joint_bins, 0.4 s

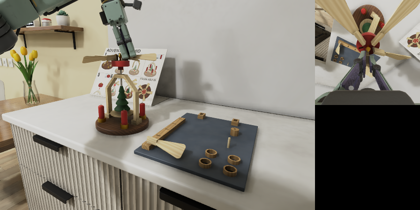R joints -45 115 69 52 67 109 42, 816 94 253, 13 -26 -96, 88 47 0, 7. Torso joints 618. Base. Camera 284 -284 268, 86 43 -28, 46 -89 2

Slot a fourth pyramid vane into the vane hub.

114 135 136 154 134 102 30 1 128 128 128 128
